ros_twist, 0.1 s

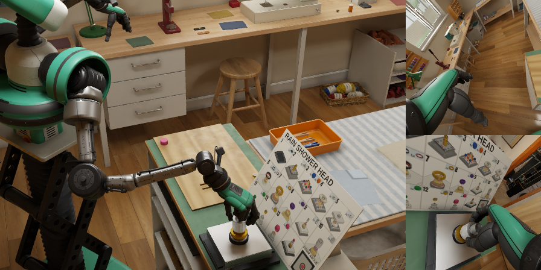R 126 -709 133, 0 1 -100, 37 -93 -1, 35, tips 13 22 124, 24 70 125, 7 73 125, -10 41 57, -22 41 51. L 454 88 405, 0 0 -100, -100 0 0, 96, tips 15 12 123, 21 -106 124, 4 -106 125, -13 -107 122, -28 -104 102. Base. Camera -844 -1312 1189, 66 50 -56, 61 -80 0

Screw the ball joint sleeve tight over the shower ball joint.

right_twist: {linear: {x: 0.000, y: 0.000, z: 0.000}, angular: {x: 0.00, y: -0.02, z: -0.07}}
right_gripper: {position: 0.020}
right_thumb: {thumb_x: 0.000, thumb_y: 0.000, thumb_z: 0.000}
right_index: {index_x: 0.000, index_y: 0.000, index_z: 0.000}
right_middle: {middle_x: 0.000, middle_y: 0.000, middle_z: 0.000}
right_ring: {ring_x: 0.000, ring_y: 0.000, ring_z: 0.000}
right_little: {little_x: 0.000, little_y: 0.000, little_z: 0.000}
left_twist: {linear: {x: 0.000, y: 0.000, z: 0.000}, angular: {x: 0.00, y: 0.00, z: 0.00}}
left_gripper: {position: 0.096}
left_thumb: {thumb_x: 0.000, thumb_y: 0.000, thumb_z: 0.000}
left_index: {index_x: 0.000, index_y: 0.000, index_z: 0.000}
left_middle: {middle_x: 0.000, middle_y: 0.000, middle_z: 0.000}
left_ring: {ring_x: 0.000, ring_y: 0.000, ring_z: 0.000}
left_little: {little_x: 0.000, little_y: 0.000, little_z: 0.000}
cmd_vel: {linear: {x: 0.000, y: 0.000}, angular: {z: 0.00}}
